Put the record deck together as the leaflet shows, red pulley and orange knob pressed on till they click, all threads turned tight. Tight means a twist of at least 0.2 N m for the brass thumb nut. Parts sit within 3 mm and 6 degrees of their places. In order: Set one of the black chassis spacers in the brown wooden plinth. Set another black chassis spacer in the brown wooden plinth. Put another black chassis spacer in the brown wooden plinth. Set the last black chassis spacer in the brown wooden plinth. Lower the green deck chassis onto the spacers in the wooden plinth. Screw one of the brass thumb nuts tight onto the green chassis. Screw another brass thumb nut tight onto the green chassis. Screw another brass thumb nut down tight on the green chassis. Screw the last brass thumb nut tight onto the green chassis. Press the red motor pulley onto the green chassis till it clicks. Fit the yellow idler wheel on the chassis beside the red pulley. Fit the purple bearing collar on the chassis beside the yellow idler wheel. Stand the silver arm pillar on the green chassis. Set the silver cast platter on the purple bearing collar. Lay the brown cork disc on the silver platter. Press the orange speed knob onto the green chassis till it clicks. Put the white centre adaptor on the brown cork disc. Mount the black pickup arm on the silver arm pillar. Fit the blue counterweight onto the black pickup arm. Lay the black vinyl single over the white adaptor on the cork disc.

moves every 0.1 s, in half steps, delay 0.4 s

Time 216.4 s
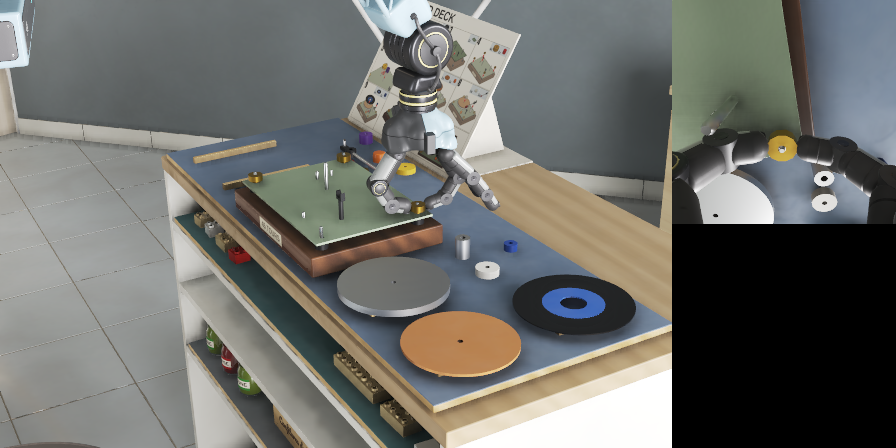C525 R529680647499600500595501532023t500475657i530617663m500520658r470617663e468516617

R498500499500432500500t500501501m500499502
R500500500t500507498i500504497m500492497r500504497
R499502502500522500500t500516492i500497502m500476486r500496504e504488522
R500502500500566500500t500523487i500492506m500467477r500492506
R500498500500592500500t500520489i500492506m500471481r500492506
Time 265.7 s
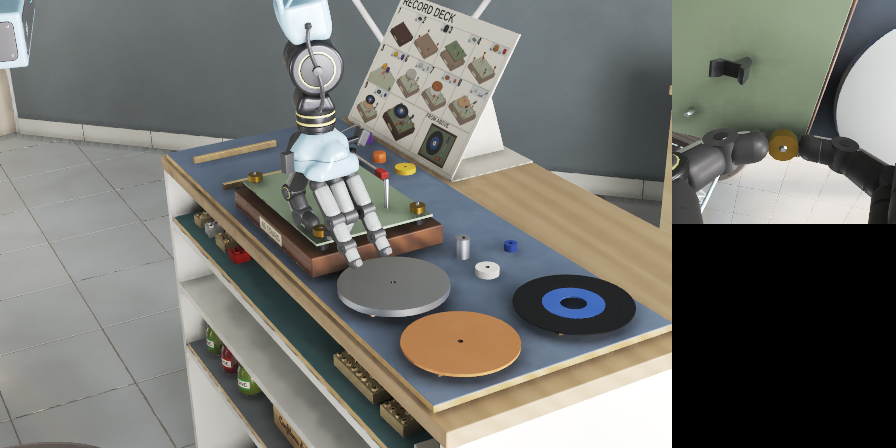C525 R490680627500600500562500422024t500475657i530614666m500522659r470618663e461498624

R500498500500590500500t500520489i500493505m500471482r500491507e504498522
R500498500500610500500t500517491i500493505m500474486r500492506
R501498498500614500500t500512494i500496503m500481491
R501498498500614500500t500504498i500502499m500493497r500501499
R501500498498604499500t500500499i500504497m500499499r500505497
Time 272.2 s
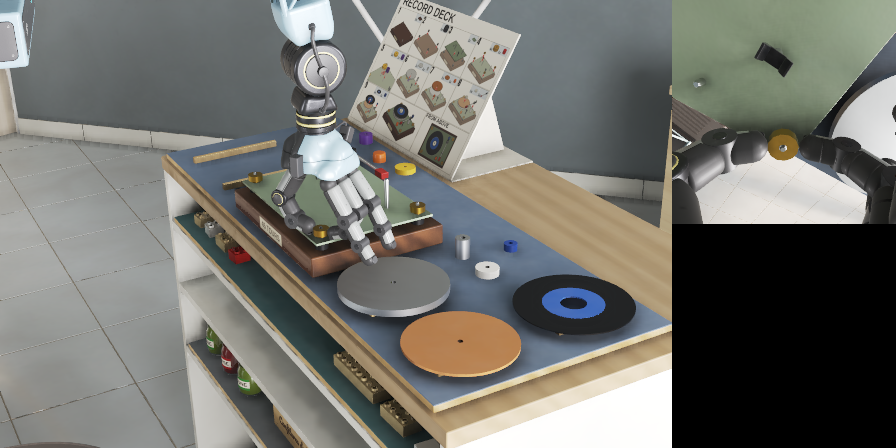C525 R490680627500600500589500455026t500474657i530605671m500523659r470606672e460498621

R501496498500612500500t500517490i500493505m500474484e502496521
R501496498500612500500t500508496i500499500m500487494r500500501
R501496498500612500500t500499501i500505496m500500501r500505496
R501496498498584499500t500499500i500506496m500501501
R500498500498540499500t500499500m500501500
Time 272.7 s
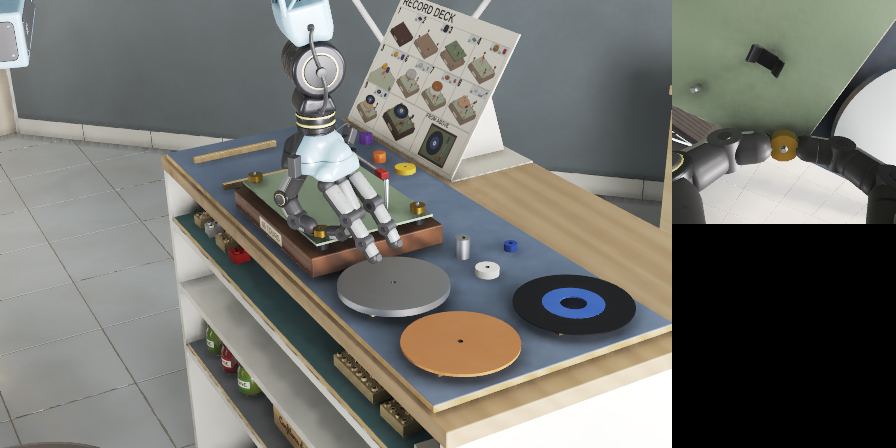C525 R490681626499600500575500433018t500478656i530615664m500519658r470618663e461498624

R500500500500480500500m500501499
R500500500502426501500t500500499
R500500500502396501500
R498500499500388500500
R499500502500388500500
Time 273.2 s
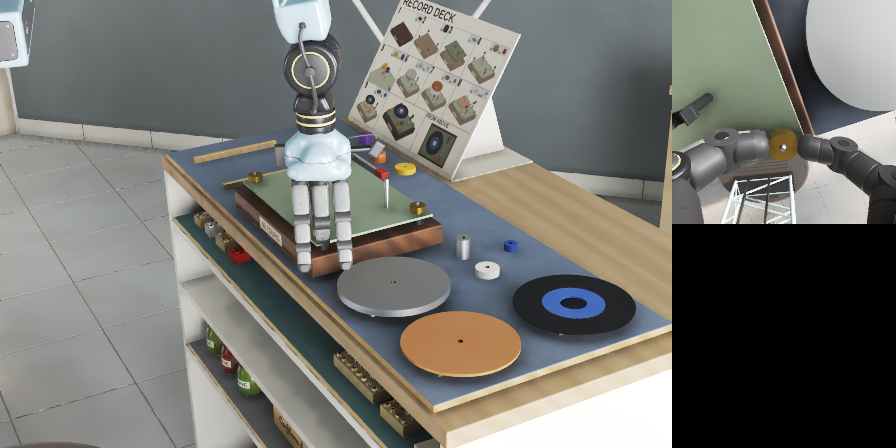C525 R490680627499600500505500400023t500475658i530619662m500521659r470620661e461498629

R500500500500388500500t500500501i500503497m500502502r500504497
R500500500502416501500t500510496i500502499m500486494r500501500
R498500499502462501500t500519490i500496504m500472484r500494505
R500500500500522500500t500524486i500492506m500466476e500500497
R500498500500574500500t500520488i500492506m500470480r500492506
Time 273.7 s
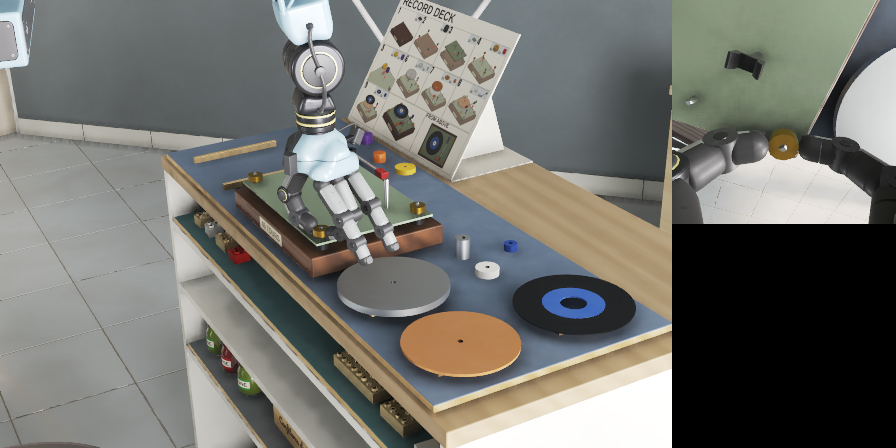C525 R490680627499600500578500438024t500475657i530619662m500522658r470620661e461498623

R500498500500604500500t500519490i500492506m500473484r500492506
R500498500500612500500t500515493i500492505m500478488r500493505
R501498498498612499500t500507497i500497502m500488495r500499501
R501498498498612499500t500500499i500504497m500499500r500505496
R501498498500584500500t500500499r500505496
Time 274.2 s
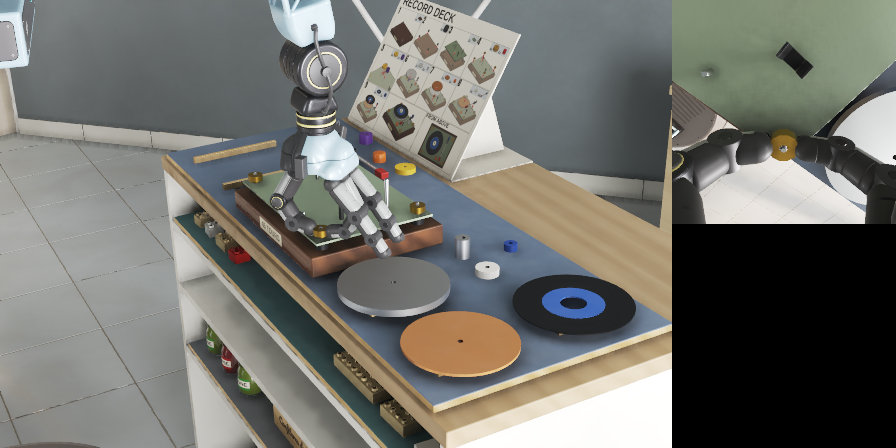C525 R490681626499600500586501450017t500478656i530614666m500519658r470616664e460499620

R501500498500538500500t500500499m500500499
R500500500500480500500t500500499
R499500502500426500500t500499499m500501499
R500500500500396500500
R500500500500388500500
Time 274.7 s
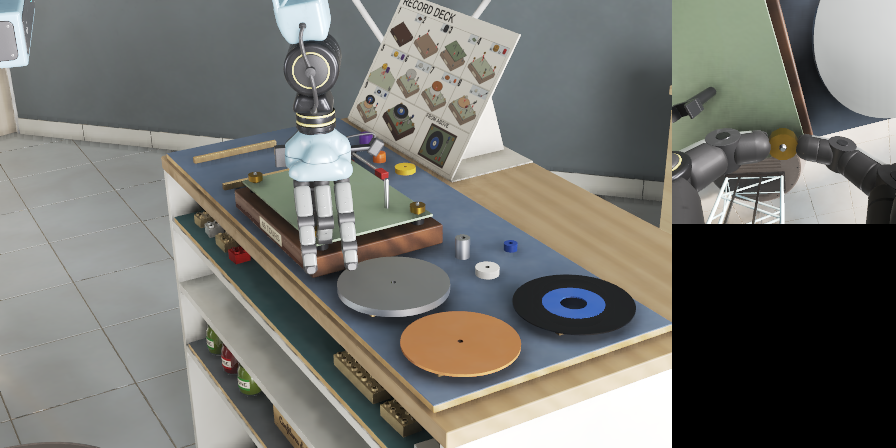C525 R490680626499600500508500400021t500476657i530612667m500520659r470614666e461498629

R499500502500388500500
R499500502502388501500t500501501i500506495m500502502r500505496e494504454
R498500499502416501500i500511491m500498502r500509492
R500500497500462500500t500506499i500508493m500493498r500507495
R500500500500520500500t500515493i500499501m500478488r500498502
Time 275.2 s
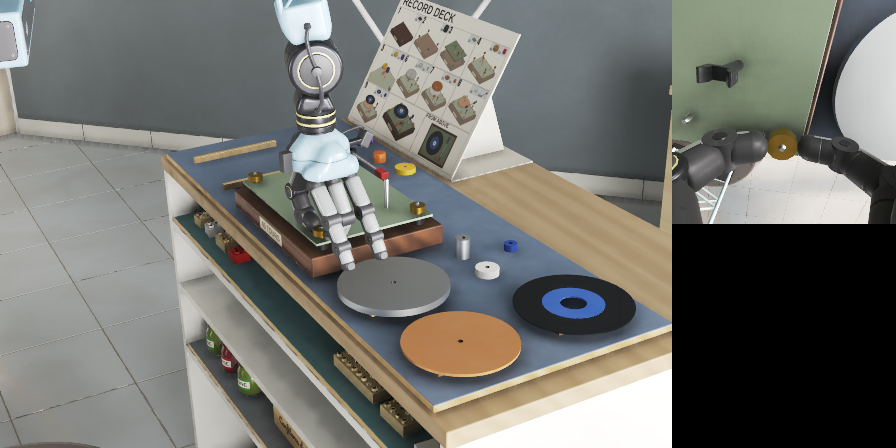C525 R490680626500600500564500423024t500474657i530613666m500521658r470615664e461498625

R499500502500574500500t500523487i500492506m500468477r500492506
R500500500500604500500t500520489m500471480
R503498502500614500500t500517491i500493505m500475485r500493505
R503496502498614499500t500508496i500500501m500487494r500500501e502496531
R503498500498614499500t500499500i500504497m500499501r500504497
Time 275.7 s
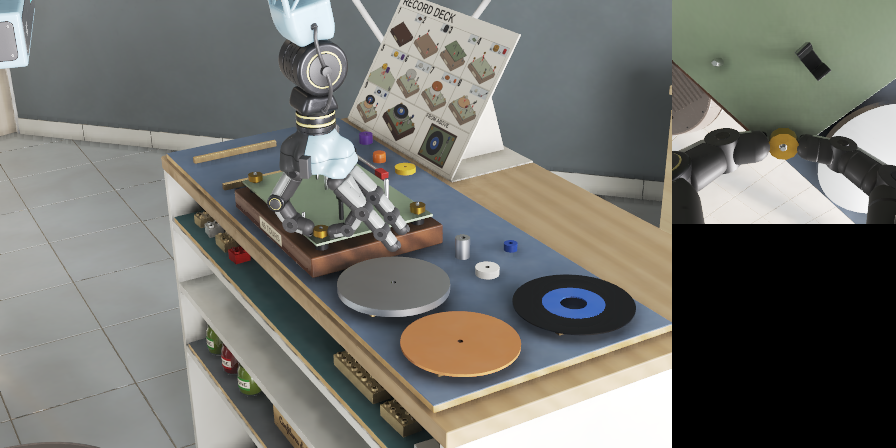C525 R490680626499600500594501465020t500477657i530621660m500520659r470622659e460498619

R503498500500586500500m500500501
R503498500500542500500t500499500m500500499r500503497
R500500500500482500500m500500499r500505496
R500500500500428500500t500499499m500501499r500507494
R500500500500398500500r500505496
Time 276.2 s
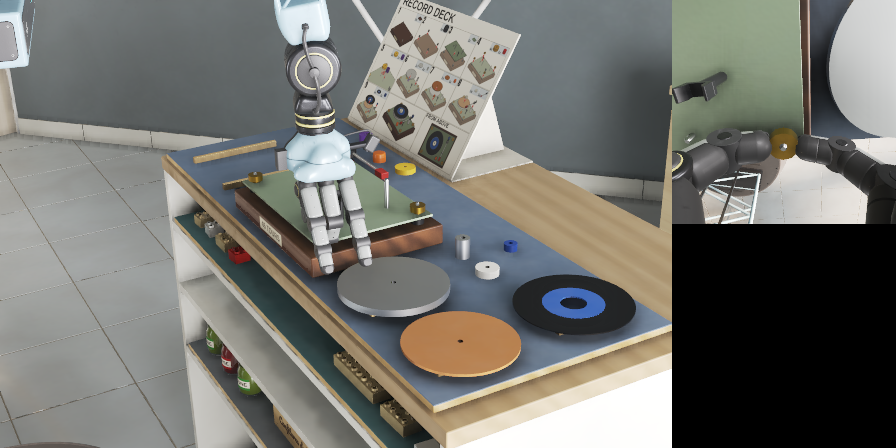C525 R490680626499600500524500403019t500477657i530615665m500519659r470617664e461498627

R500500500500388500500r500505496
R499500502500388500500r500505496
R498500499500390500500t500501501i500507495m500502501r500507494
R500500500500418500500t500504501m500498501
R500500500500462500500t500506499i500503497m500492498r500502498
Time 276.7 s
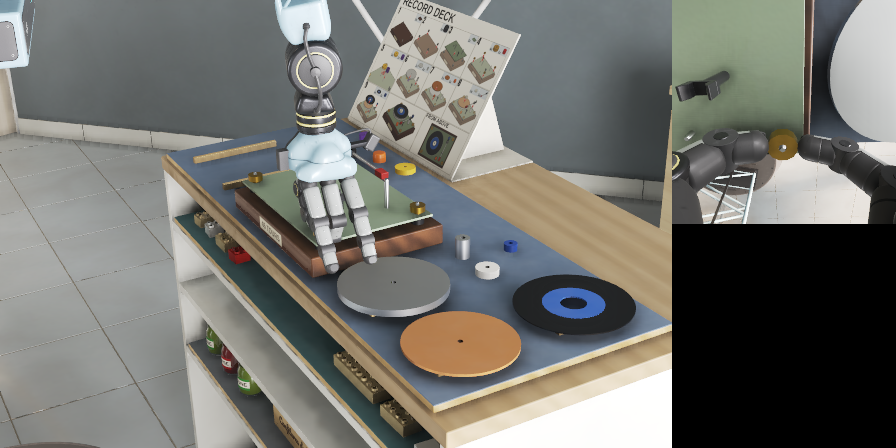C525 R490680626500600500547500412024t500474657i530618662m500522659r470616664e461498625

R500500500500520500500t500515493i500495504m500477488r500497502
R500500500500572500500t500522486i500492506m500466476r500493506
R500500500500604500500t500520488i500492506m500469479r500492506
R502498501500614500500t500519490i500492506m500472483r500492506
R503496502500614500500t500516492i500492505m500476487r500492506
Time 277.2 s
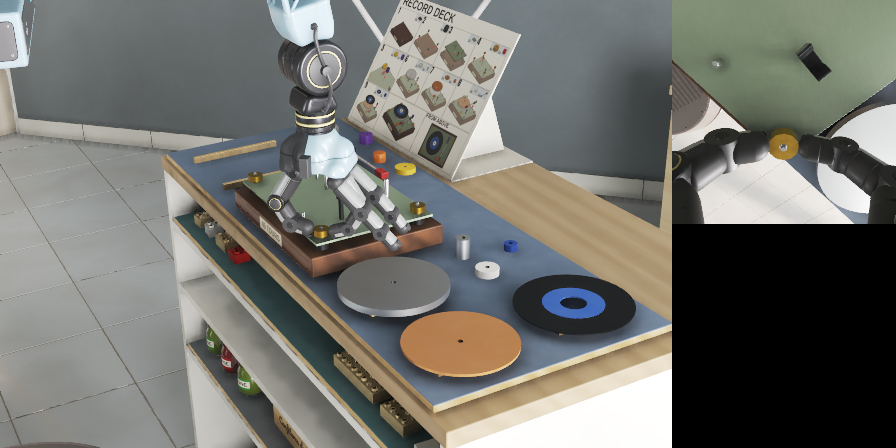C525 R490680626500600500596500471022t500476658i530623658m500521659r470624658e460498619

R503498500500612500500t500514493i500492505m500479490r500492505
R503498500500584500500t500512494i500492505m500483492r500492505
R501498498500542500500t500510495i500492505m500486493r500492505
Rt500508496i500492504m500488495r500492505
Rt500507497i500491504m500491496r500493504
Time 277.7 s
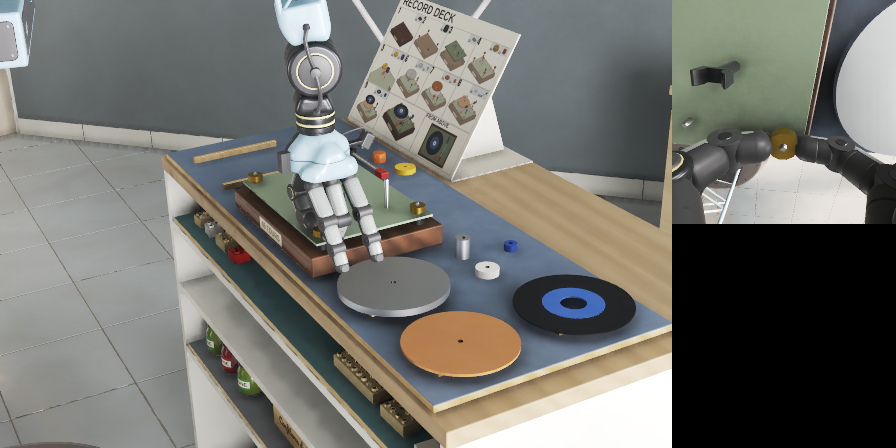C525 R490681626499600500542500409018t500478657i530611667m500519658r470613666e461498626

Rt500505498i500493503m500493497r500496502
Rt500503499i500500501m500496499r500501499
Rt500500499i500505498m500499500r500504498
Rt500500499m500499500
Rt500500499m500500499
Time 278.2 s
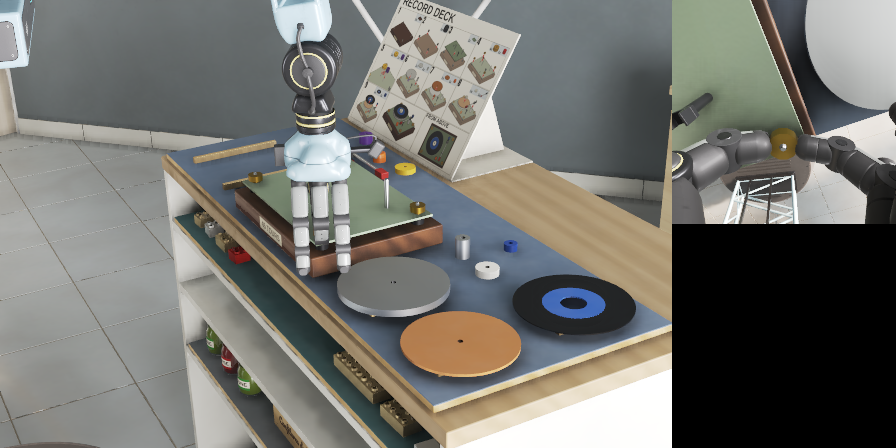C525 R490680627499600500504500400019t500477657i530599674m500519659r470600674e461498629

R500502500500472500500t500499500m500501500e499502487
R500500500500428500500m500502500
R500500500500396500500t500498500m500502500
R499500502500388500500m500502499
R499500502500388500500t500499499m500501499
